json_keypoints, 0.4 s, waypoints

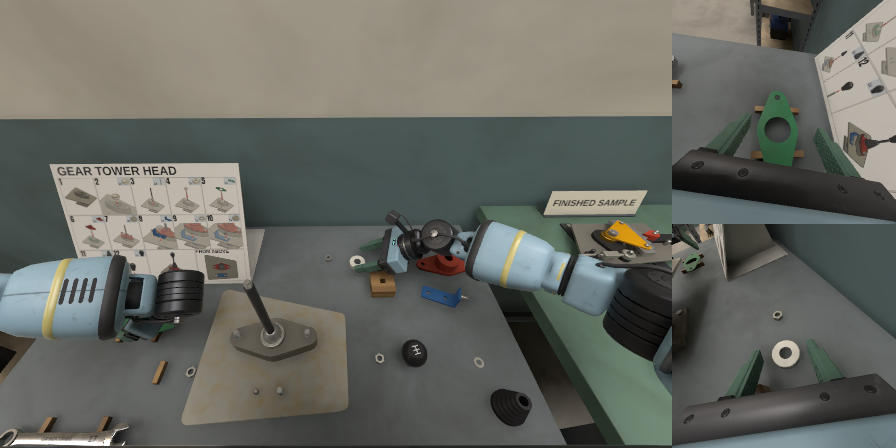R 586 -70 795, 20 76 -62, 96 -27 -1, 60. L 425 416 814, 14 75 -65, 98 -18 1, 88. Base. Head 0 46. Camera 184 0 1336, 70 0 -72, 0 -100 0
{"right": {"points": [561.8, -161.9, 868.4, 547.7, -59.8, 795.1, 624.9, -81.2, 794.2]}, "left": {"points": [408.5, 326.7, 892.1, 478.3, 406.8, 814.6, 372.4, 426.0, 813.7]}, "base": [0.0, 0.0, 0.000], "head": [-0.001, 0.799]}

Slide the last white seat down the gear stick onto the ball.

{"right": {"points": [564.4, -154.3, 851.7, 550.3, -52.3, 778.3, 627.6, -73.7, 777.5]}, "left": {"points": [409.4, 326.4, 892.1, 478.5, 407.2, 814.6, 372.4, 425.4, 813.8]}}
